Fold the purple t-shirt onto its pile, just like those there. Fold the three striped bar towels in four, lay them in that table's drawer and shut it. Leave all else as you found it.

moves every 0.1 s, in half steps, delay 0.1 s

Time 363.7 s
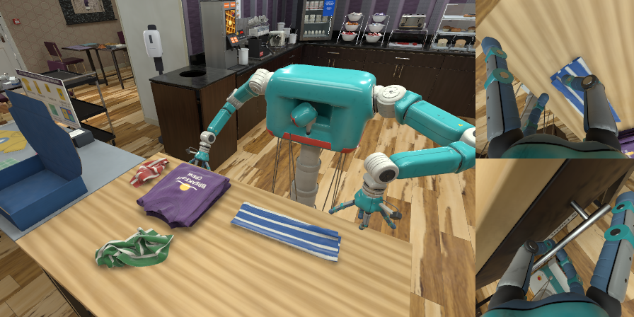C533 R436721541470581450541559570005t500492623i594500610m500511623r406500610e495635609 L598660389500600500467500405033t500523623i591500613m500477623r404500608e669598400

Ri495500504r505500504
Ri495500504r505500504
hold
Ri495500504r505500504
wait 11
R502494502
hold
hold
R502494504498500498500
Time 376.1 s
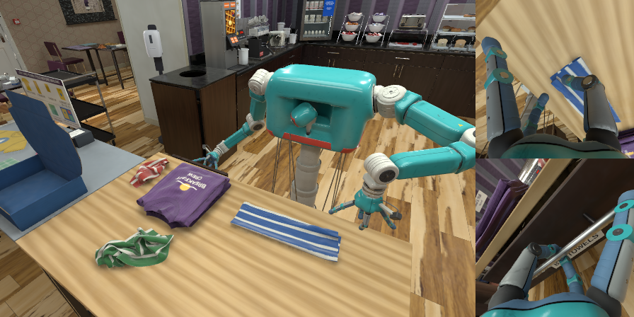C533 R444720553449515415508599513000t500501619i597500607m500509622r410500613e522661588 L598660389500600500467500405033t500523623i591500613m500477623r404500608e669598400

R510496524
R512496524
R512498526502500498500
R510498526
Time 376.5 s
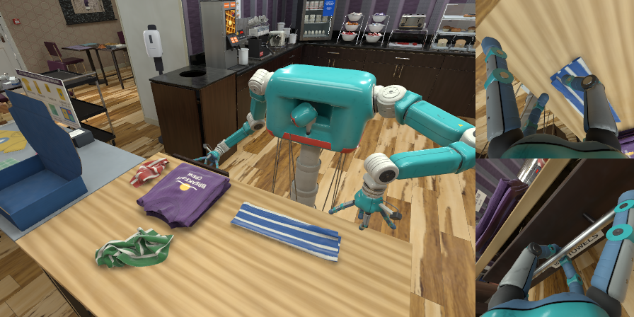C533 R445720555449516415508599513000t500501619i597500607m500509622r410500613e523661589 L598660389500600500467500405033t500523623i591500613m500477623r404500608e669598400

R510496524
R510496524
R512498526502500498500
R512498526
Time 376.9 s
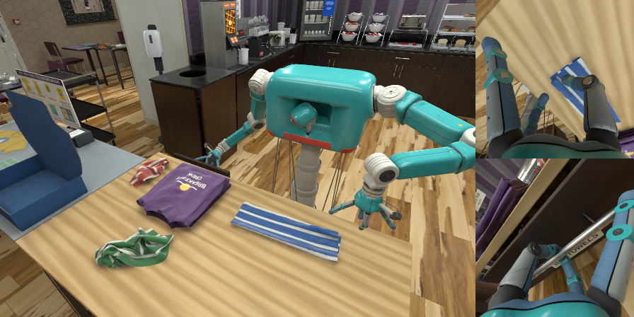C533 R446720557449516415509599514000t500501619i597500607m500509622r410500613e524660590 L598660389500600500467500405033t500523623i591500613m500477623r404500608e669598400

R512496526
R510496524502500498500
R510498524
R510498524
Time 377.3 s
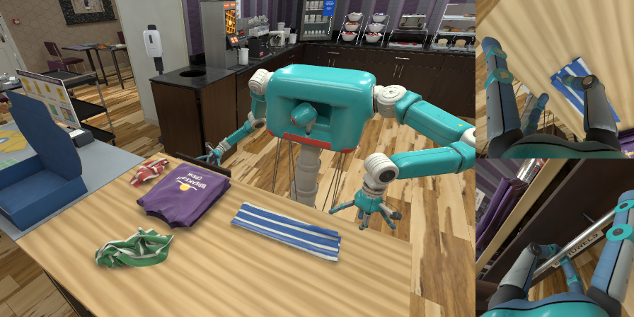C533 R447720559449518416509598515000t500501619i597500607m500509622r410500613e525660591 L598660389500600500467500405033t500523623i591500613m500477623r404500608e669598400

R512496526502500498500
R512496526
R512498526
R510498526502500498500
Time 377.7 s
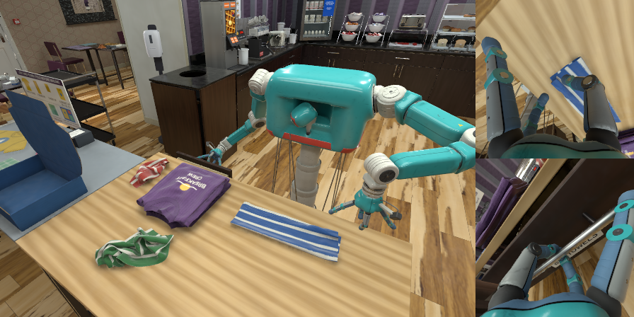C533 R449720561449518416510598515000t500501619i597500607m500509622r410500613e525659592 L598660389500600500467500405033t500523623i591500613m500477623r404500608e669598400

R510496526
R510496526
R510498524
R510498524502500498500
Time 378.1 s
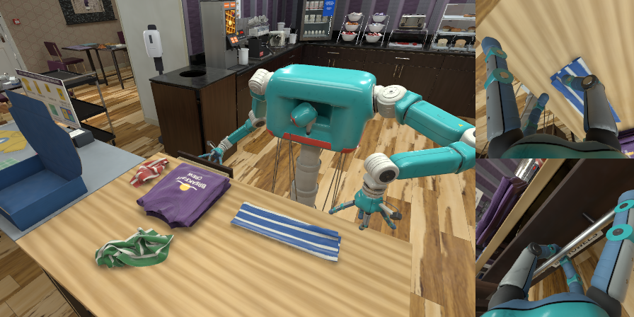C533 R450720564450519416510598516000t500501619i597500607m500509622r410500613e526658593 L598660389500600500467500405033t500523623i591500613m500477623r404500608e669598400

R510496526
R512496526
R512498526502500498500
R510498526
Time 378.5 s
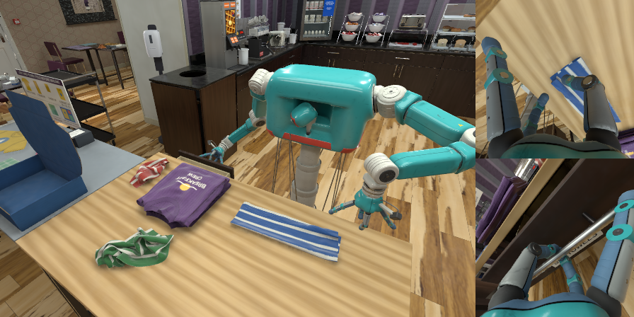C533 R451720566450520416510598517000t500501619i597500607m500509622r410500613e527658594 L598660389500600500467500405033t500523623i591500613m500477623r404500608e669598400

R510496526
R512496526502502498500
R512496526
R510496526502500498500
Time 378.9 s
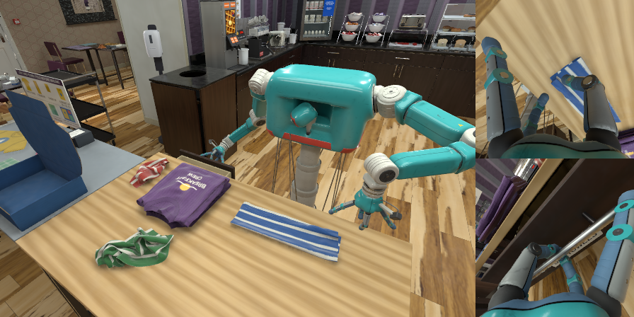C533 R452720568449521416511598517000t500501619i597500607m500509622r410500613e528657595 L598660389500600500467500405033t500523623i591500613m500477623r404500608e669598400

R510498526
R510498526502500498500
R510496526
R510496526
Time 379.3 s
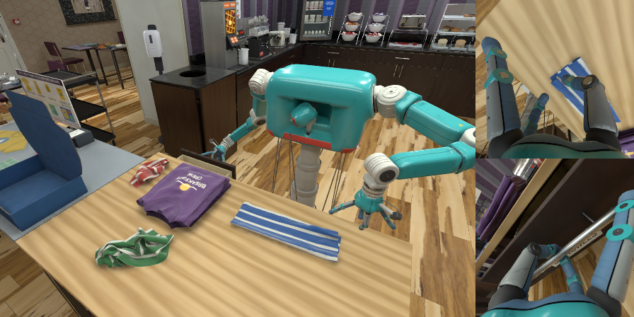C533 R454720570450521416511598518000t500501619i597500607m500509622r410500613e528657596 L598660389500600500467500405033t500523623i591500613m500477623r404500608e669598400

R510496526502500498500
R512496526
R512496526
R510496526502500498500
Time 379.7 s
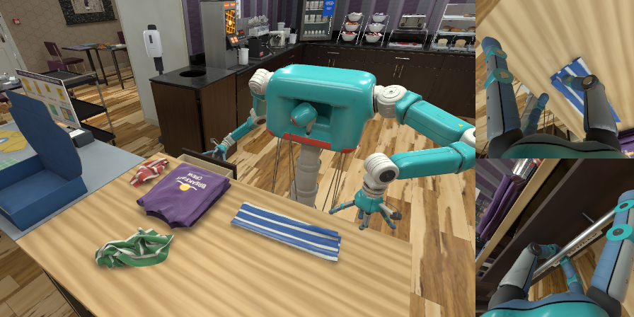C533 R455720572450522416512598519000t500501619i597500607m500509622r410500613e528656597 L598660389500600500467500405033t500523623i591500613m500477623r404500608e669598400

R510496524
R510496524
R510498526502500498500
R512496526
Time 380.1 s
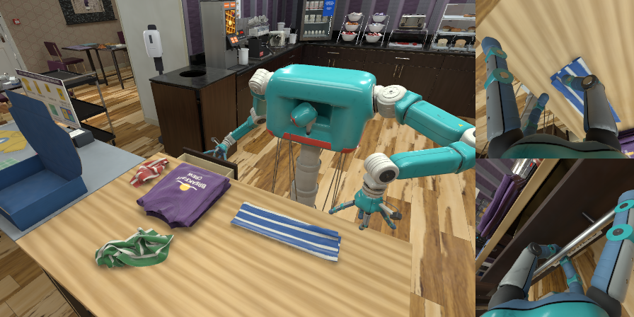C533 R456720574450523416512597519000t500501619i597500607m500509622r410500613e528655597 L598660389500600500467500405033t500523623i591500613m500477623r404500608e669598400

R512496526
R510496526502500498500
R510496524
R510496526
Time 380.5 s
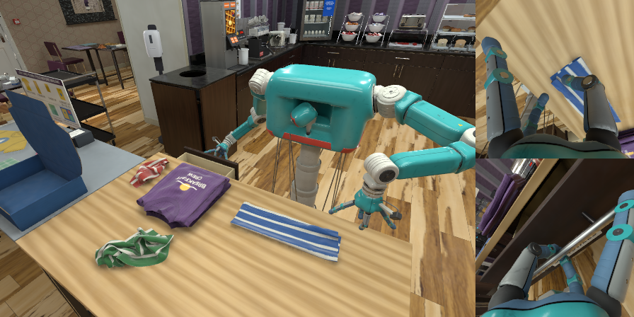C533 R458720577450523417513597520000t500501619i597500607m500509622r410500613e529655598 L598660389500600500467500405033t500523623i591500613m500477623r404500608e669598400

R510496526
R512496526
R510496526502500498500
R510496524
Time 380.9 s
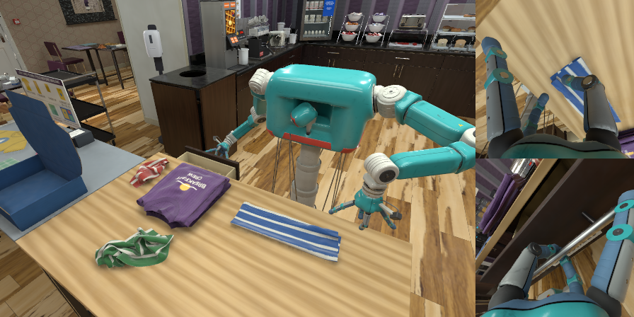C533 R459720579450524417513597520000t500501619i597500607m500509622r410500613e529654599 L598660389500600500467500405033t500523623i591500613m500477623r404500608e669598400

R510496524
R510496526502500498500
R512496526
R512496526
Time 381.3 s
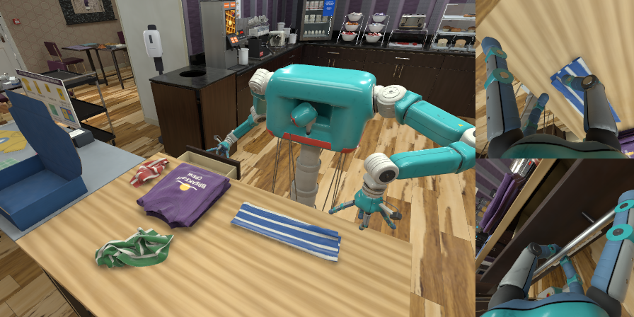C533 R460720581450524417513597521000t500501619i597500607m500509622r410500614e529654599 L598660389500600500467500405033t500523623i591500613m500477623r404500608e669598400

R510496524502500498500
R510496524
R510496524
R512496526502500498500
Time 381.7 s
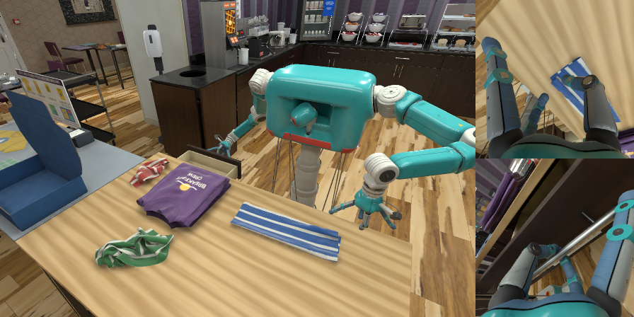C533 R461720583450525417513597521000t500501619i597500607m500509622r410500614e529653600 L598660389500600500467500405033t500523623i591500613m500477623r404500608e669598400

R512496526
R512496526
R510496524502502498500
R510496524
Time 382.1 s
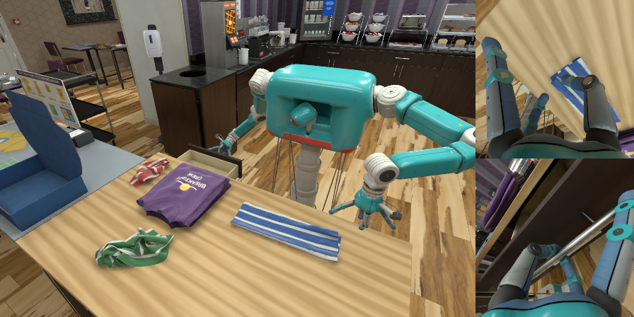C533 R463720585450526417514597521000t500501619i597500607m500509622r410500614e529653601 L598660389500600500467500405033t500523623i591500613m500477623r404500608e669598400

R512496526502500498500
R512496526t500514489m500469474
R510496524
R510496524
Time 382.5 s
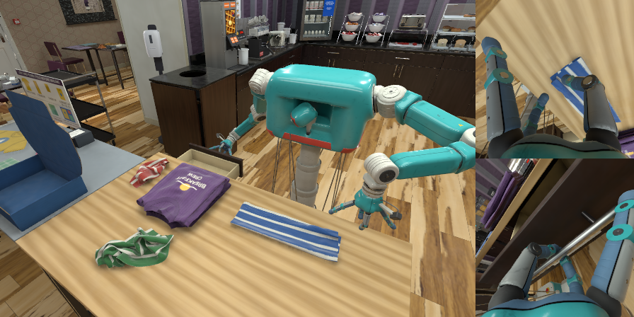C533 R464720587450526417514597522000t500501619i597500607m500509622r410500614e529652601 L598660389500600500467500405033t500523623i591500613m500477623r404500608e669598400

R510496524504500498500
R512496524
R512496526
R510496526
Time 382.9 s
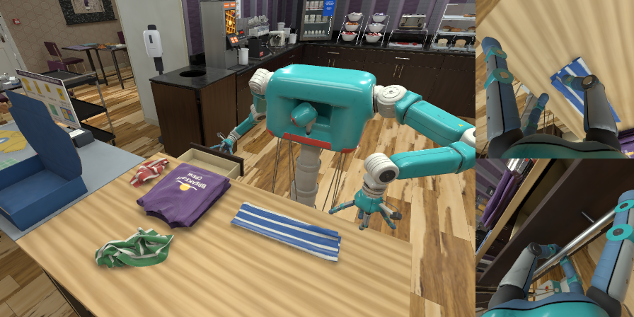C533 R465720589451527418515596523000t500500619i597500607m500509622r410500614e529652602 L598660389500600500467500405033t500523623i591500613m500477623r404500608e669598400

R510496524
R510496522
R510496524
R512496524
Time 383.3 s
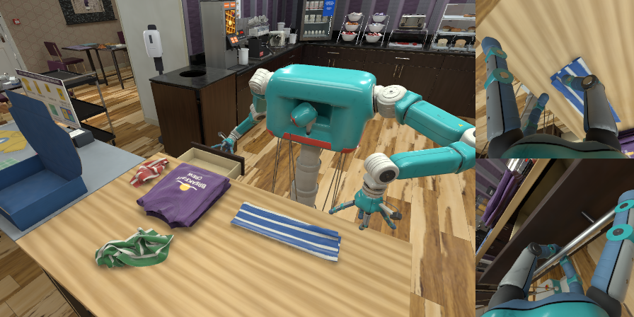C533 R466720592451527418515596523000t500500619i597500607m500509622r410500614e528651602 L598660389500600500467500405033t500523623i591500613m500477623r404500608e669598400

R512496524502500498500
R510496524
R512496524
R512496524
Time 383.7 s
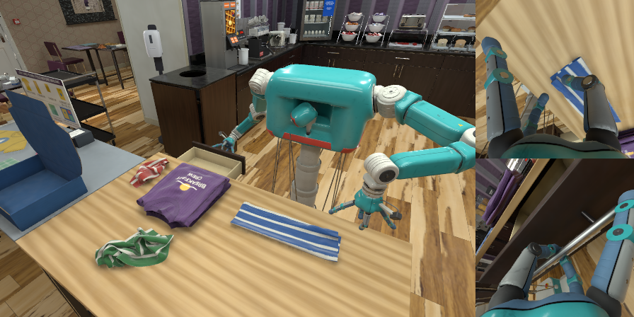C533 R468720594451528418515596523000t500500619i597500607m500509622r410500614e527651603 L598660389500600500467500405033t500523623i591500613m500477623r404500608e669598400

R510496524504500498500
R510496522
R512496524
R512496524
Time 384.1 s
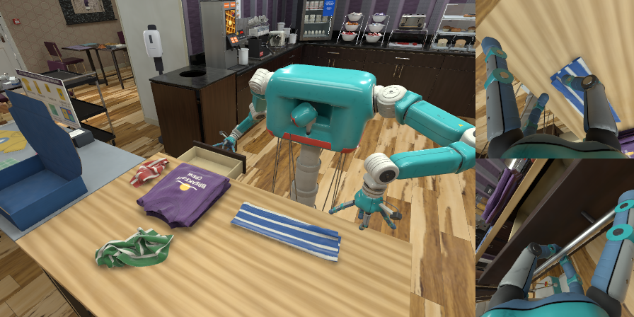C533 R469720596451529418516596525000t500500619i597500607m500509622r410500614e527651603 L598660389500600500467500405033t500523623i591500613m500477623r404500608e669598400

R512496524
R510496524
R510496522
R510496522
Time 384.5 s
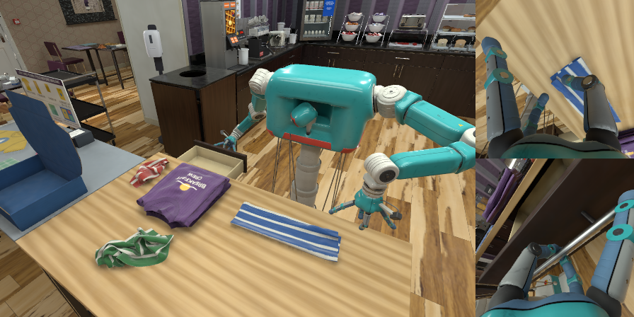C533 R470720598451529418516596525000t500500619i597500607m500509622r410500614e525650603 L598660389500600500467500405033t500523623i591500613m500477623r404500608e669598400

R512496524504500498500
R512496524
R512496522
R510496522
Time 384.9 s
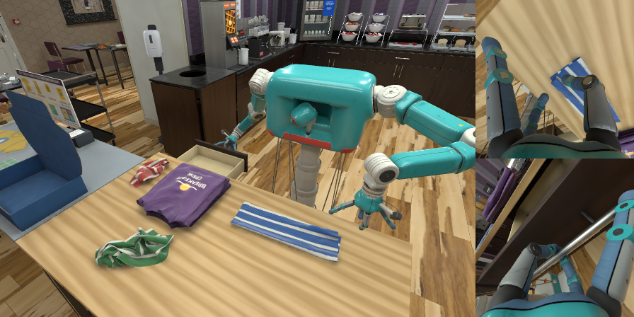C533 R472720601451530418516595526000t500500619i597500607m500509622r410500614e524650604 L598660389500600500467500405033t500523623i591500613m500477623r404500608e669598400

R510496520
hold
hold
hold
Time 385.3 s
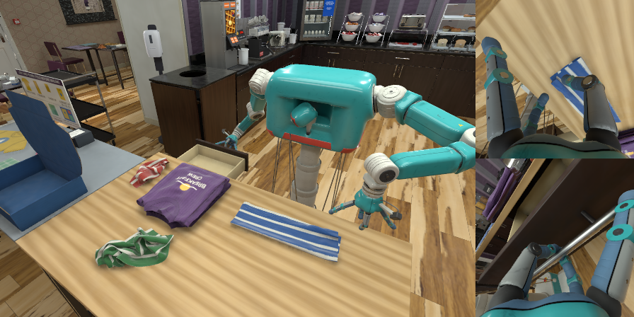C533 R472720602451530418516595526000t500500619i597500607m500509622r410500614e523650604 L598660389500600500467500405033t500523623i591500613m500477623r404500608e669598400

R500498502500500500500
hold
Rt500515488i495500504
hold
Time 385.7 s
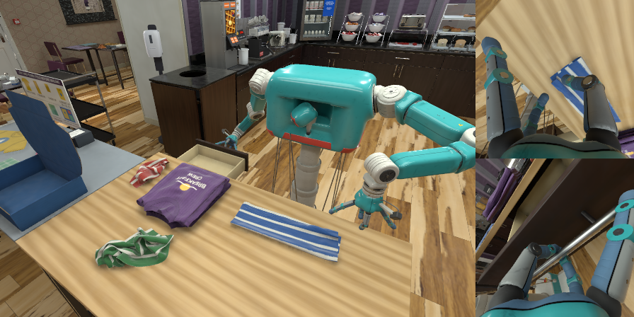C533 R472720602451530418516595525000t500501619i598500607m500508622r410500613e523650604 L598660389500600500467500405033t500523623i591500613m500477623r404500608e669598400

R500498500500500500500
Ri494500505
Rm500470475
Rt500513488m500471475
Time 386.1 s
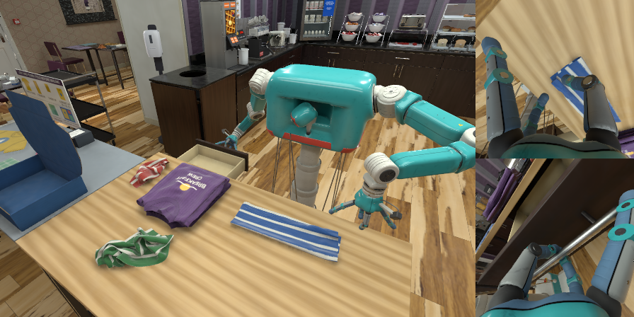C533 R472720601451530418516595525000t500501619i598500607m500508622r410500613e523650604 L598660389500600500467500405033t500523623i591500613m500477623r404500608e669598400

R500498500
Rm500472475
Rt500512489
Rt500512488m500473476
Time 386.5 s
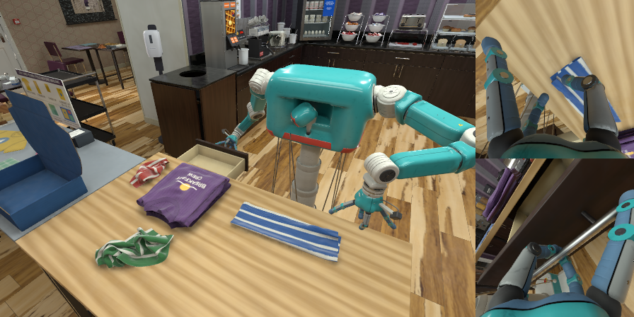C533 R472720601451530418516595525000t500501618i598500607m500508622r410500613e523650604 L598660389500600500467500405033t500523623i591500613m500477623r404500608e669598400

Rt500509490i496500503m500477481r504500503
Rt500502496i498500502m500492494r502500501
Rt500496500i500500501m500505502r501500500
Rt500495500m500506502r501500501
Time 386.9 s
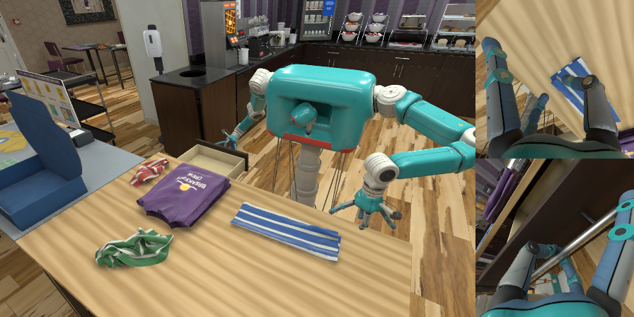C533 R472721601451530418516595525000t500499617i598500606m500509621r409500613e523650604 L598660389500600500467500405033t500523623i591500613m500477623r404500608e669598400

Rt500494500i499500500m500506501r501500501
Rt500495501i499500501m500505500
Rt500487503i499500501m500510500r498500499
Rt500483505m500511501r496500497
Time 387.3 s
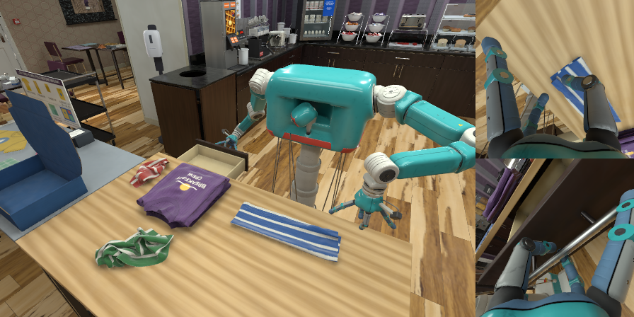C533 R472720602451530418516595525009t500492618i599500606m500515623r409500613e523650604 L598660389500600500467500405033t500523623i591500613m500477623r404500608e669598400

Rt500485504i497500503m500509501r496500496
Rr497500497
Rt500496501i496500503
Ri496500504r501500501
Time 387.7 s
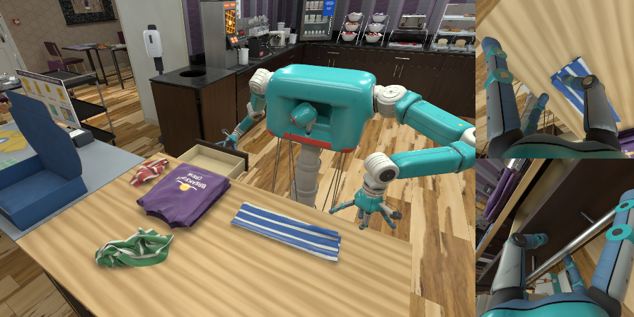C533 R472720602451530418516595525036t500475622i598500607m500525624r406500611e523650604 L598660389500600500467500405033t500523623i591500613m500477623r404500608e669598400

hold
hold
Rt500501501m500499500
Ri495500504r499500499
hold
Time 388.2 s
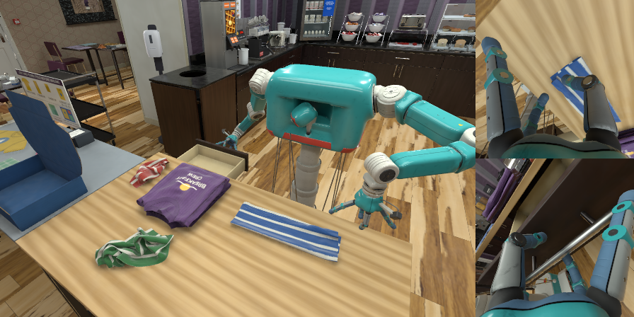C533 R472720602450530418516595525036t500475623i597500607m500525624r406500611e523650604 L598660389500600500467500405033t500523623i591500613m500477623r404500608e669598400

Rr499500498
Rr498500498
R502498500i495500504r498500497
R512492520506500496500r497500497
R528486546514500492500i495500505r497500496
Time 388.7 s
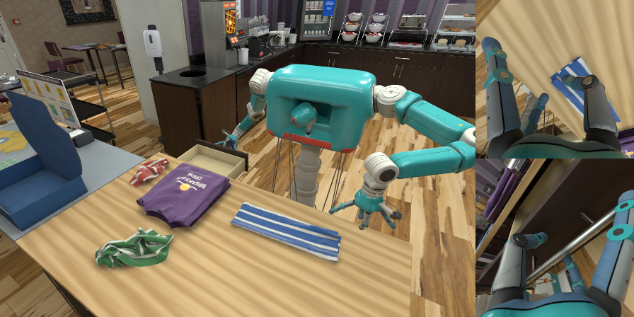C533 R472720602451530418516595526035t500476623i597500608m500524624r407500611e524649605 L598660389500600500467500405033t500523623i591500613m500477623r404500608e669598400

R533476556520498490500i498500502
R522466546524498488500i502500499r498500498
R512454530526498484500i502500498
R506442518528498484500
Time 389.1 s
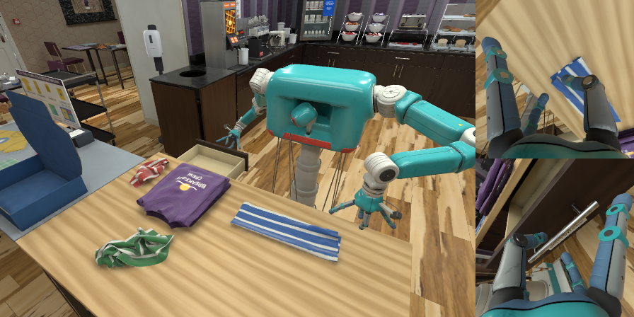C533 R478715612455547424524588541035t500476623i593500611m500524624r407500612e538638613 L598660389500600500467500405033t500523623i591500613m500477623r404500608e669598400

R500434512530496484500i503500497r498500498
R498432506530496484500i503500497r496500496e550422532
R492434500528494484500e544456510
R488440496528492484500e538490492
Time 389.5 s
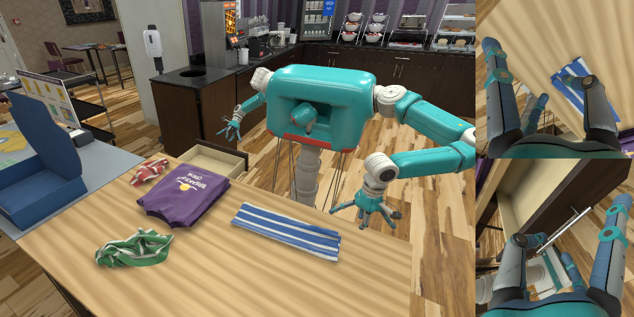C533 R479703615464568436533573560035t500476623i594500611m500524624r408500612e550623619 L598660389500600500467500405033t500523623i591500613m500477623r404500608e669598400

R480444490530492486500e524500492
R472444482530490486500e508498498
R464446470530490486500e488494506
R454448462530490486500e470494512
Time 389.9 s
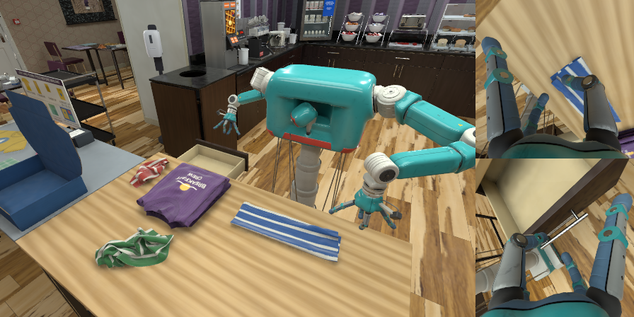C533 R474691612477584451535554576035t500476623i594500611m500524624r408500612e552622619 L598660389500600500467500405033t500523623i591500613m500477623r404500608e669598400

R450454458530490486500e456504512
R450458456530490486500e442506515
R450466454526492488500e432498517
R450474454522494490500e426488519
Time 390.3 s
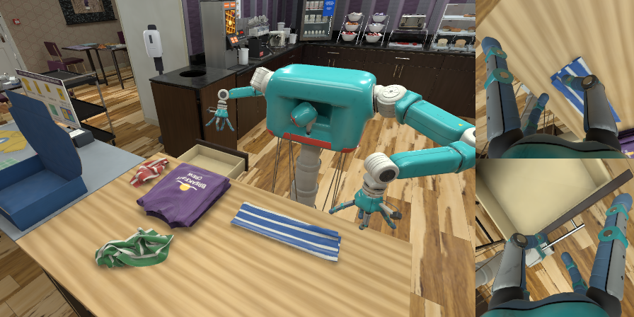C533 R464682603489595470533532589035t500476623i594500611m500524624r408500612e540622622 L598660389500600500467500405033t500523623i591500613m500477623r404500608e669598400

R452480454518498492500e426492513
R452480452514502494500e426500505
R450482448512504496500e424504499
R448484446510504496500e420506493
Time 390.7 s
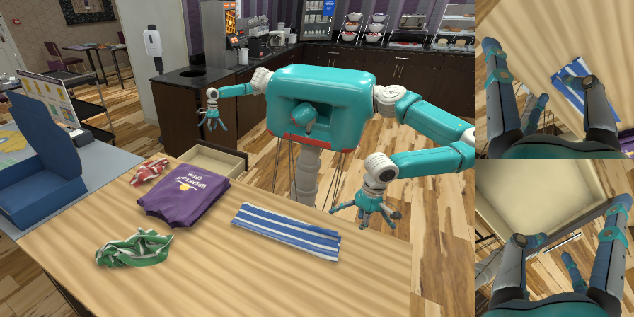C533 R453677594494598483534518592035t500476623i594500611m500524624r408500612e524622624 L598660389500600500467500405033t500523623i591500613m500477623r404500608e669598400

R445486444510504496500
R445488442510504496500
R443488439512504496500
R443490437512504494500
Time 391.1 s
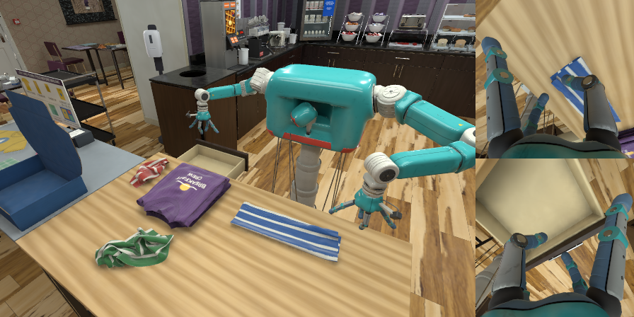C533 R442675581497600491537509592035t500476623i594500611m500524624r408500612e504622620 L598660389500600500467500405033t500523623i591500613m500477623r404500608e669598400

R443492437510504496500
R447494442508504496500
R460496454506502498500e440506463
R472496466504502498500
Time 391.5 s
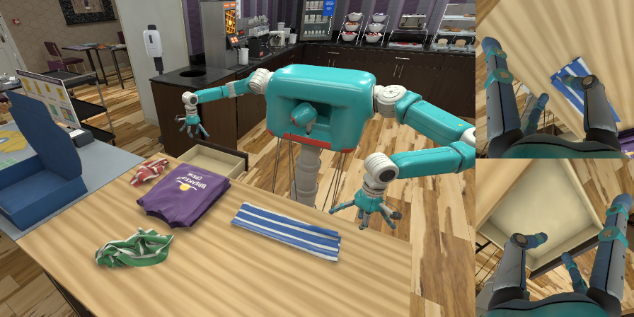C533 R430674569500600499540501592035t500476623i594500611m500524624r408500612e487622612 L598660389500600500467500405033t500523623i591500613m500477623r404500608e669598400

R484498480
R494498492502500500500
R500498500
hold
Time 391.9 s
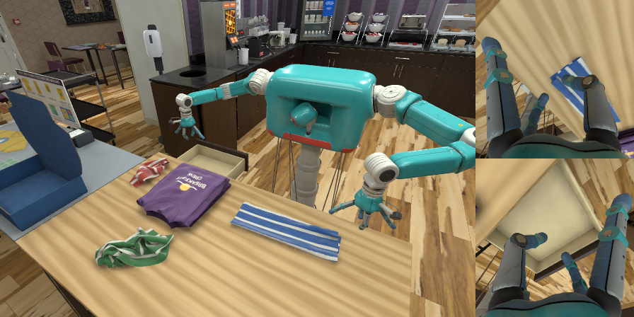C533 R427674565501600501541498591035t500476623i594500611m500524624r408500612e483622609 L598660389500600500467500405033t500523623i591500613m500477623r404500608e669598400

hold
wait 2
R500502500
hold
hold
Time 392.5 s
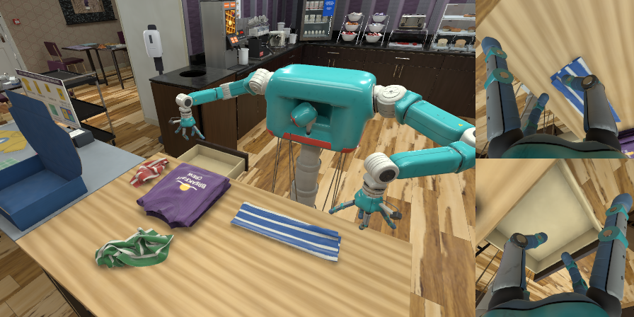C533 R427674565501600501540498591035t500476623i594500611m500524624r408500612e483622609 L598660389500600500467500405033t500523623i591500613m500477623r404500608e669598400

hold
R500488476498496500500t500496500m500504500
R498478450498490500500
R497470426500486500500
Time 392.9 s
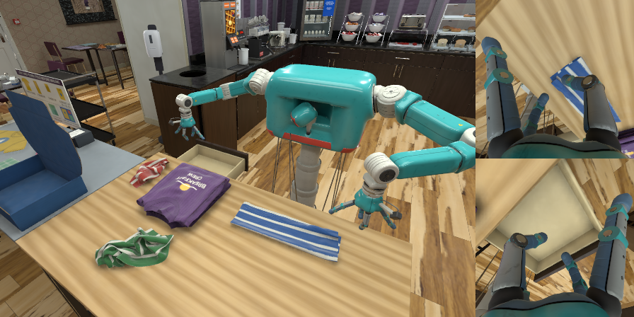C533 R427673561501600501538499592039t500474623i594500611m500526624r408500612e480622607 L598660389500600500467500405033t500523623i591500613m500477623r404500608e669598400

R501466414500484500500
R503462408498482500500e448480460
R505464408498482500500e446468458
R509468410498484500500
